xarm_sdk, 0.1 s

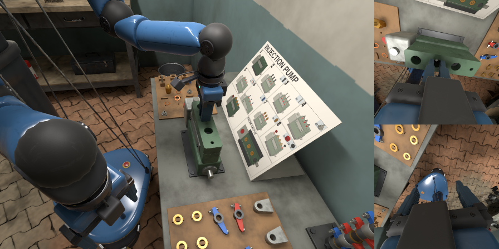R 333 -360 182, 0 0 -100, -50 -87 0, 94. L 514 -51 174, 0 0 -100, 23 -97 0, 15. Base. Camera 476 -474 590, -2 67 -74, 100 7 3
right.set_servo_cartesian([332.7, -360.1, 181.6, -179.9, 0.1, -30.0])
right.set_gripper_position(850)
left.set_servo_cartesian([514.2, -50.9, 173.7, 180.0, 0.3, 13.4])
left.set_gripper_position(136)
base.move(0.0, 0.0, 0.0)

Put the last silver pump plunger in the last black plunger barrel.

right.set_servo_cartesian([332.5, -360.0, 181.9, -179.9, 0.1, -30.0])
left.set_servo_cartesian([514.2, -51.0, 173.8, 180.0, 0.3, 13.4])
left.set_gripper_position(209)
base.move(-0.1, 0.1, 0.0)
